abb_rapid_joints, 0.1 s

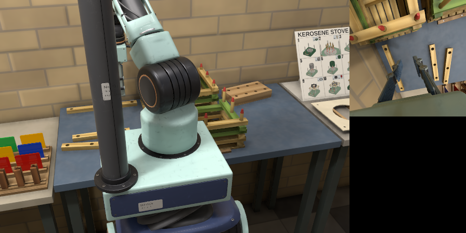R joints -22 45 -21 91 20 46 84, 580 75 134, 3 0 -100, -100 -1 -3, 38. Torso joints 399. Base. Camera -652 138 726, 84 -19 -51, -22 -98 -1
MoveAbsJ [-22.2,45.1,-20.5,90.7,19.6,46.4,83.7], vmax, fine, tool0;
g_MoveTo 37.6;
Set_torso [399.0];
Set_base [0.0,0.0,0.0];

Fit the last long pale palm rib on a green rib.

MoveAbsJ [-22.6,49.9,-19.8,83.7,20.4,47.5,85.5], vmax, fine, tool0;
Set_base [0.0,-0.1,0.0];
